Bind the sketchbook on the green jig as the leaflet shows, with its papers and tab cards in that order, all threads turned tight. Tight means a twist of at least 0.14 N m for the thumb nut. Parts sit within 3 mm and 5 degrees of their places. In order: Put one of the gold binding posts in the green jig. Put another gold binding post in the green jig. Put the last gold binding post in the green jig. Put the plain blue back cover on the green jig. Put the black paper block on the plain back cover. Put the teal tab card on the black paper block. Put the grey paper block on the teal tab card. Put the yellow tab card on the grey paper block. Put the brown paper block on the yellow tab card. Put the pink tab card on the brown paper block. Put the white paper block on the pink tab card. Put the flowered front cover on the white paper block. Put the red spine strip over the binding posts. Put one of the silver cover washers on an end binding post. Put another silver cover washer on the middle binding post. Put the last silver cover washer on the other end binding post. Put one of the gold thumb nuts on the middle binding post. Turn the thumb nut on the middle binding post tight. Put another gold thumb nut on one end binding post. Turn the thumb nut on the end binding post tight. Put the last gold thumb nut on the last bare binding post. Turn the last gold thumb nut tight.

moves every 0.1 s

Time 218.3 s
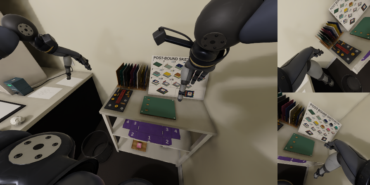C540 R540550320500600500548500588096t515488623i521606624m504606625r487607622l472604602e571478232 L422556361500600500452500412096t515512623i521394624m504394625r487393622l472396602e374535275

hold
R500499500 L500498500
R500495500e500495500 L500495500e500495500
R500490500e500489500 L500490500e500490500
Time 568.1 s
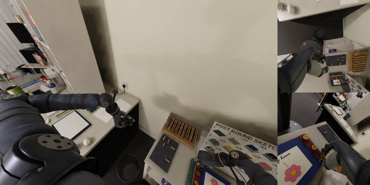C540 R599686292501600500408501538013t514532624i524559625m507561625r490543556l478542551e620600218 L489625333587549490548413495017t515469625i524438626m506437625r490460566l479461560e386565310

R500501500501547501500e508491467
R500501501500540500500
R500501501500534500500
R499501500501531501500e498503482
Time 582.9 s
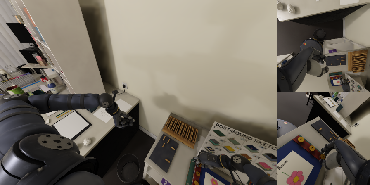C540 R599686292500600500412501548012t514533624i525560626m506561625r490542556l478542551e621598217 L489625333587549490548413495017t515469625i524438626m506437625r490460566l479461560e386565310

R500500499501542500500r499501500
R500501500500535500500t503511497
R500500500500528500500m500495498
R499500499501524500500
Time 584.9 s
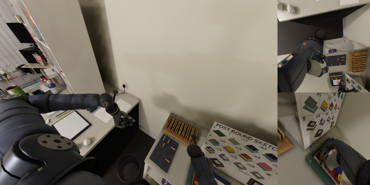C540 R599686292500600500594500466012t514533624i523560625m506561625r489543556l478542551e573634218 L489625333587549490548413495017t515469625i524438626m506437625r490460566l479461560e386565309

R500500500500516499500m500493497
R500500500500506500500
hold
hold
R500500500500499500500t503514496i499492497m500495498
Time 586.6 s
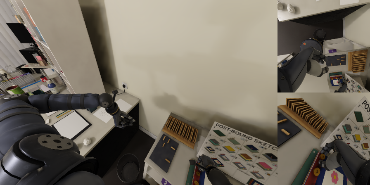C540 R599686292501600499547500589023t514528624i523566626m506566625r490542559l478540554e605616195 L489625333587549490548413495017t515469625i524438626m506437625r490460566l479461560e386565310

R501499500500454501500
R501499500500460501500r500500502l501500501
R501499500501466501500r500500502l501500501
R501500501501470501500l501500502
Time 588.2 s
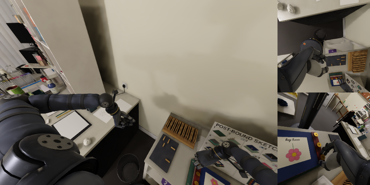C540 R599686292499600501405500470024t515528624i523567626m507566625r490540566l478539559e616597237 L489625333587549490549413495017t515469625i524438626m506437625r490460566l479461560e386565309

R501500500500444499500t501500500
R501500500500446499500
R501500501500448498500t500502500i500497500m500498500e486493527
R501500500500459498500t500505500i500494500m500496500
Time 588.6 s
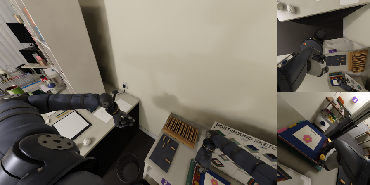C540 R599686292499600501448500415024t515528624i523566626m507566625r490540566l478539559e608596251 L489625333587549490548413495017t515469625i524438626m506437625r490460566l479461560e386565309

R501500500499472499500
R500500500499485500500t500504500i500495500m500496500
Rt500502499i500498499m500499500
Rt501509497i499496498m499496498r500500498l501500499
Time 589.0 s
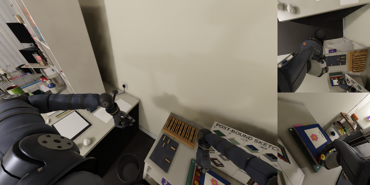C540 R599686292499600500482500402016t515531625i524561626m507563625r490540566l478539559e607595254 L489625333587549490548413495017t515469625i524438626m506437625r490460566l479461560e386565309

Rt501516494i499493497m499494497r500500497l501500497
Rt502518494i499492497m499492496
R500500500500507499500t501517495r500500497
R500500499500516499500t501516495r500500497l501501498
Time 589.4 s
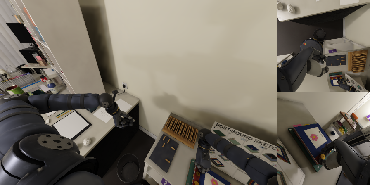C540 R599686292500600500478500403012t515533624i524560625m506562624r490540562l479539556e607595254 L489625333587549490548413495017t515469625i524438626m506437625r490460566l479461560e386565309

R500500499501531500500l501501498
R501500499501545501500r500500497l500501498e511503482
R501500499500552501500
R500500499500555500500r500501497l500500498
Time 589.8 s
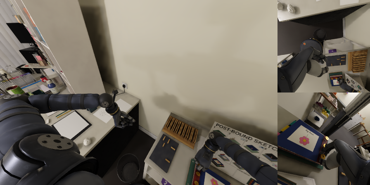C540 R599687292500600500426500433012t514533624i524560625m506562624r490540559l479540554e611597247 L489625333587549490548413495017t515469625i524438626m506437625r490460566l479461560e386565309

R500500499500557500500e522502457
R500500500501557500500r500501498l500501498
R500500500501556500500
R500500500501555500500e516496450
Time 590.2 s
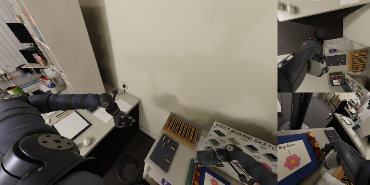C540 R599686292501600499401501512012t514533624i524560625m506562624r490541557l478541552e619598227 L489625333587549490548413495017t515469625i524438626m506437625r490460566l479461560e386565309

R500500500501551500500t503516495i498492498r500501499l500501499
R500500499501545500500
R500500500501538500500
R500500500501531500500e507488486
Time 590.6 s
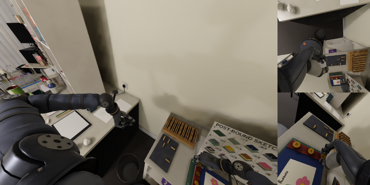C540 R599686292500600499431501572012t515534624i524560625m505562624r490542556l478542551e624594212 L489625333587549490548413495017t515469625i524438626m506437625r490460566l479461560e386565310

R501500500501526500500
R501500500500523500500
R499500500500522500500e498504488
R499500500500522501500
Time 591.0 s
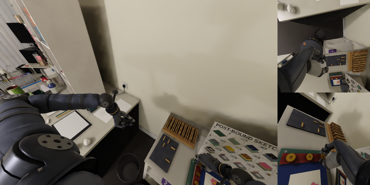C540 R599686292500600500458500591012t515534624i524560625m505562624r490542556l478542551e625592208 L489625333587549490548413495017t515469625i524438626m506437625r490460566l479461560e386565309

R500500500500522500500
R501500500500522500500
R501500500500523500500
R500500500500524499500
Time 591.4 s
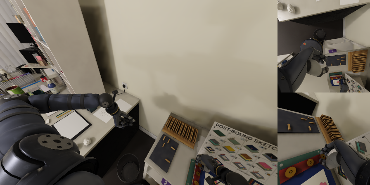C540 R599686292499600500494500600012t515534624i524560625m505562624r490542556l478542551e620600200 L489625333587549490548413495017t515469625i524438626m506437625r490460566l479461560e386565309

R500500501500527499500
R501500500500531500500
R501500500500536500500
R501500500500542499500t503515495i498491497m501493498r499501500
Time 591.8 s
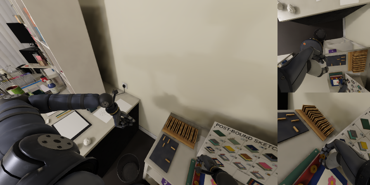C540 R599686292499600500540501592012t515534624i524560625m505562624r490542556l478542551e609613195 L489625333587549490548413495017t515469625i524438626m506437625r490460566l479461560e386565309

R501500501500548499500
R501500500500552499500e455535521
R501500500499553499500
R501501500499552499500
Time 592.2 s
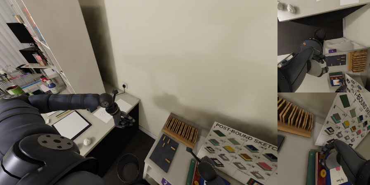C540 R599686292499600501592500539012t515533624i524560625m507561625r489543556l478542551e590628202 L489625333587549490548413495017t515469625i524438626m506437625r490460566l479461560e386565309

R501500500499549499500e462518539
R501500500499547500500
R501501500500539500500e478504535
R501500499500529500500
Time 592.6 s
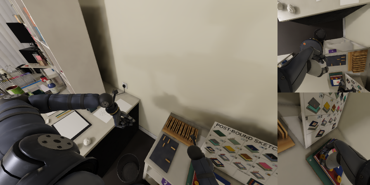C540 R599686292499600501597501477012t515533624i524559625m507561625r489543556l478542551e575633218 L489625333587549490548413495017t515469625i524438626m506437625r490460566l479461560e386565309

R501500499499517500500
hold
hold
R500500499500498500500t502511497i498495498m500496499
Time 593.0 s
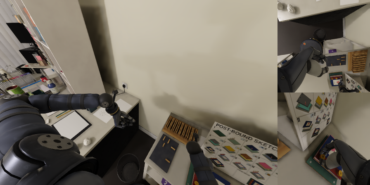C540 R599687292500600500590500457012t515533624i524559625m507561625r489543556l478542551e573633222 L489626333587549490548413495017t515469625i524438626m506437625r490460566l479461560e386565309

R500500499500495500500t500503499i500498499m500499499
R501500499500489500500t500499500i500501500m500501500
R501500499500481500500t500498500i500502500m500502500e515498483
R500500499500467500500t500497500i500504500m500504500
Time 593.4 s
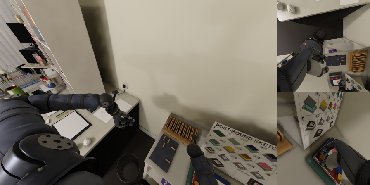C540 R599686292500600500596500473017t516530624i524561625m507563625r489543556l478542551e576633218 L489626333587549490548413495017t515469625i524438626m506437625r490460566l479461560e386565309

R500501500500454500500
R500500499501447500500m500502500e543483458
R500500499501444500500t499499499
R499500499500443501500i500501500
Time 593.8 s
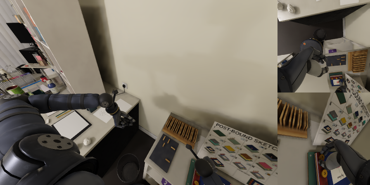C540 R599686292501600500593499536022t515528624i524564625m507566625r489543556l478542551e593626202 L489625333587549490548413495017t515469625i524438626m506437625r490460566l479461560e386565310

R499500500500443501500t499500500e548461476
R499500500500445501500i500502500r500500501l500500501
R499500500500448501500
R499500500501454501500i500502500
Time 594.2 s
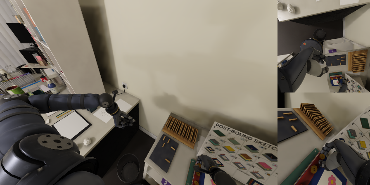C540 R599687292501600499527501596022t515528624i524565625m507566625r490543557l478542552e612610196 L489625333587549490548413495017t515469625i524438626m506437625r490460566l479461560e386565310

R500500500501460501500
R500500500500466501500
R501500500500471501500t500499500
R502500500501476501500
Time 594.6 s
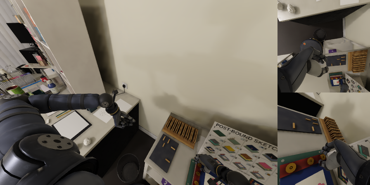C540 R599687292500600499479501598022t515529624i524566625m507566625r490543557l478542552e623595204 L489625333587549490548413495017t515469625i524438626m506437625r490460566l479461560e386565309

R503500500501479500500
R502500500500479500500r500499500l501499500e505490515
R501500501500477500500
R499499500500475500500
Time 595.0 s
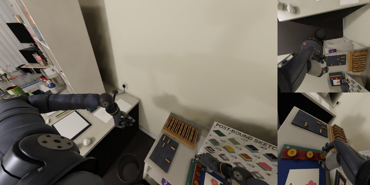C540 R600687292501600500445500583023t515528624i524566625m507565624r490542557l478541552e626591211 L489625333587549490548413495017t515469625i524438626m506437625r490460566l479461560e386565309

R498499500500468500500
R499500501500458500500
R500500501500451500500
R500500501500446500500r500500502l500500502e487506545
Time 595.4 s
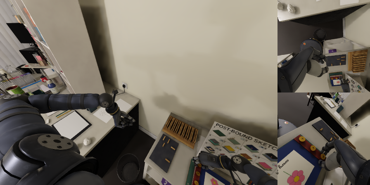C540 R599687292500600500408500538023t515528624i524567625m507565625r490542557l478541552e622596220 L489625333587549490549413495017t515469625i524438626m506437625r490460566l479461560e386565310

R500500501500444500500r500500503l500499504
R501500500499443499500r500500503
R500500500499443499500l501499502
R500500500499444499500r500499503l501500501e479496544
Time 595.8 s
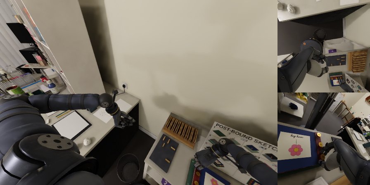C540 R599687292499600501410500455023t515528624i524567625m507565625r490542561l478540556e614597241 L489626333587549490549413495017t515469625i524438626m506437625r490460566l479461560e386565309

R501500500500445499500l501500501
R502500500500446499500r500499504l501499504
R501501500500455499500t500504500i500496500m500496500r500499504
R500500500500469499500e495493513
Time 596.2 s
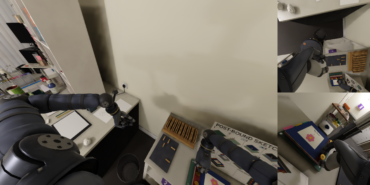C540 R599686292499600501466500406022t515528624i524566625m507565625r490540565l479539559e608595252 L489625333587549490548413495017t515469625i524438626m506437625r490460566l479461560e386565309

R500500500500482499500t500499500m500496500l500500501
Ri500496500m499500500
Rt500502500i499500500m499499500
Rt500508499i499498500m500497499r500501498l500501498
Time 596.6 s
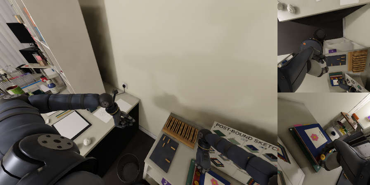C540 R599686292500600500482500402019t515528624i524562625m506563625r490540566l479539560e607594255 L489625333587549490548413495017t515469625i524438626m506437625r490460566l479461560e386565309

Rt501513497i499497499m500495498r500500497l501500497
Rt500509497i500497499l501500497
Rt500509497i500497499m500495498r500500497l501501497
R500500499500505500500t500510497i499496499m500494498r500500497l501500497
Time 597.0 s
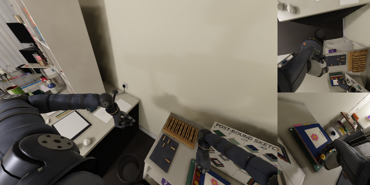C540 R599686292500600500482500402014t516532624i524561625m506562625r490540563l479539556e607594255 L489625333587549490548413495017t515469625i524438626m506437625r490460566l479461560e386565309

R500500499500513500500l500500498
R501500499500526500500r500500497l500500498
R501500499500540500500t502511497m499493498l500500498
R500500499500549500500t502512497i500496499r500501497l500501498
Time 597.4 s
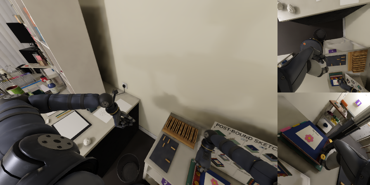C540 R599686292500600500446500416014t514532624i523560625m506562625r490540560l479540554e609596251 L489625333587549490548413495017t515469625i524438626m506437625r490460566l479461560e386565309

R500500499500553500500t503514496i499495498m500492497l500501498e518503469
R501500499500555501500t503515495i499494497m500492496r500501498
R501500499501555501500t503516495i499493498r500501498l500501499
R501500499501555500500l500501499e520499451
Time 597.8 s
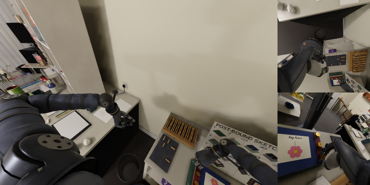C540 R599686292500600500402500481013t515533624i524561624m506561625r490541557l478541552e617597235 L489625333587549490548413495017t515469625i524438626m506437625r490460566l479461560e386565309

R500500499501555500500m500491496r500501499
R500500499501552500500
R500500499501548500500e512491463
R500500500501541500500t504515495r499501499
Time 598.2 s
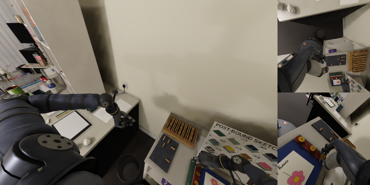C540 R599687292500600500417501556012t515533624i524560625m506561625r490542556l478541551e623595216 L489625333587549490548413495017t515469625i524438626m506437625r490460566l479461560e386565310

R500500500501534500500
R501500499500528500500
R501500499500524500500
R500500500501521500500t503513496m499492497
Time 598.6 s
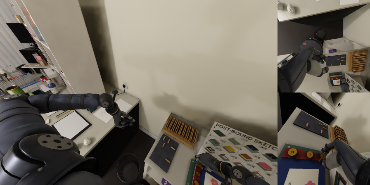C540 R599687292500600499449501586012t515534624i524561625m506561625r490543556l478542551e626590211 L489625333587549490548413495017t515469625i524438626m506437625r490460566l479461560e386565309

R500500500501520500500t503515495i498492497m499491496e498505488
R500500500500519500500t504512496i498494497m499492497
R500500500500519500500t504514495i498493497
R500500500500519500500t504512496i498494498m500493497r500501500
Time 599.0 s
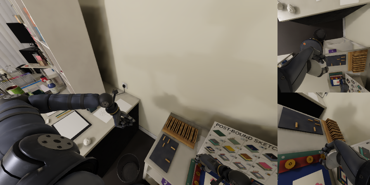C540 R599687292500600500472500596012t515533624i524561625m505561625r490543556l478542551e624595205 L489625333587549490548413495017t515469625i524438626m506437625r490460566l479461560e386565309

R500500500500519500500t503514496i498493498m500492497
R500500500500521500500t503512496m500493497
R500500500500523500500t503514496
R500500500500527500500t503515495i499492497m500492497
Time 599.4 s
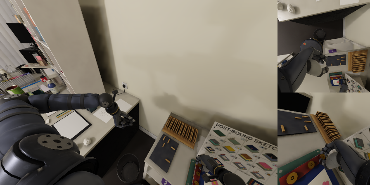C540 R599687292499600500507500600013t515533624i523561625m505561625r490543556l478542551e617604198 L489625333587549490548413495017t515469625i524438626m506437625r490460566l479461560e386565309

R501500500500531499500t503513496i499493498m500493497
R501500500500537499500t504515495i499492497m500492497
R501500500500544500500e465533503
R501500500500549500500i498492497
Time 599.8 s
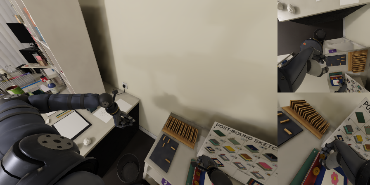C540 R599687292499600500559501581012t515533624i524561625m505560625r490543556l478542551e604617196 L489625333587549490548413495017t515469625i524438626m506437625r490460566l479461560e386565310

R501500500500551499500
R501500500500551499500e457530530
R501500500499550499500
R502500500499548499500
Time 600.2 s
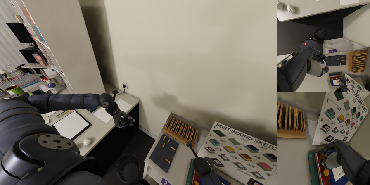C540 R599687292500600501598500518012t515533624i524560624m505560625r490543556l478542551e586630207 L489625333587549490548413495017t515469625i524438626m506437625r490460566l479461560e386565309

R502500500499545500500e468510539
R501500499499538500500
R501500499499527500500e489500525
R501500499500516500500
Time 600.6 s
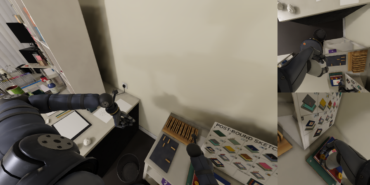C540 R599687292500600500593500462012t514532624i524560624m505560625r490543556l478542551e575633220 L489626333587549490548413495017t515469625i524438626m506437625r490460566l479461560e386565309

hold
Rt506517495
hold
R500500500500500500500
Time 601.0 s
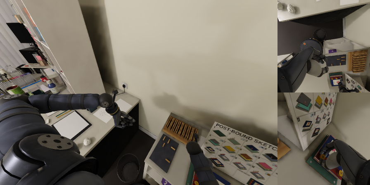C540 R599687292500600501590500457012t514532624i524560624m505560625r490543556l478542551e574633222 L489625333587549490548413495017t515469625i524438626m506437625r490460566l479461560e386565309

hold
hold
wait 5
Rt507517494i498493498
R500500500500500500500t505511497i499496499m500495498
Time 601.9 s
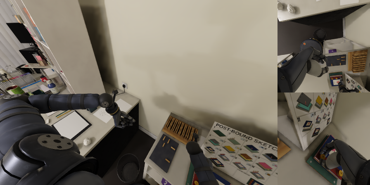C540 R599687292500600501590501457012t514533624i524560624m505560625r490543556l478542551e574633222 L489625333587549490548413495017t515469625i524438626m506437625r490460566l479461560e386565309

R501500499500498500500t501503500i500499500m500499500
R501500499500495500500t500499500i500501500m500501500
R501500499499488500500t500498500i500502500m500502500
R501500499500478500500t500497500i500504500m500504500
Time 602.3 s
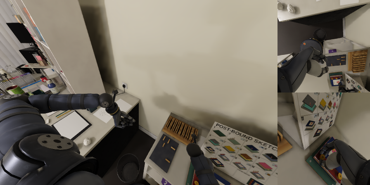C540 R599687292500600500594500466016t514530624i524562625m505561625r490543556l478542551e576633220 L489625333587549490548413495017t515469625i524438626m506437625r490460566l479461560e386565309

R501500499500464500500
R500500499500453500500i500501500e536488462
R500500500501447500500
R500500499501444500500t500500499
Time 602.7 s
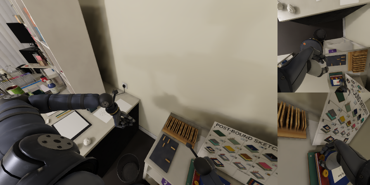C540 R599687292500600500591500541021t515528624i524564625m505565625r490543556l478542551e590628205 L489625333587549490548413495017t515469625i524438626m506437625r490460566l479461560e386565310

R499500499500444500500e548466469
R499500500500444501500
R500500500500446501500
R500500500501449501500
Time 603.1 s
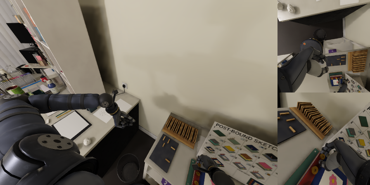C540 R599687292501600499541500591021t514528624i524564625m505564625r490543556l478542551e609612196 L489625333587549490548413495017t515469625i524438626m506437625r490460566l479461560e386565309

R500500500501456501500
R501500500500463501500i500499500
R501500500500468501500e526465525
R501500500501472501500
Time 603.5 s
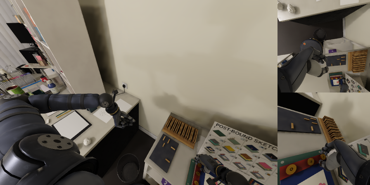C540 R598687292500600500478500598020t515528624i524563625m505564625r490543556l478542551e622597203 L489625333587549490548413495017t515469625i524438626m506437625r490460566l479461560e386565309

R502500500500477500500
R503500500500480500500t499500501e509482521
R502500501500480500500
R501500501500479500500
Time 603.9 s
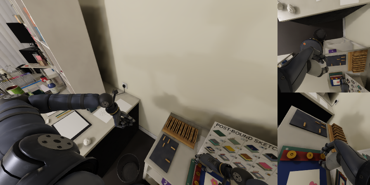C540 R600687292501600500449500586021t514528624i524564625m505564625r490543556l478542551e627589212 L489625333587549490548413495017t515469625i524438626m506437625r490460566l479461560e386565309

R500500500500475500500
R499500500500466500500i499499499e490518507
R499500500500457500500
R499500500500451500500
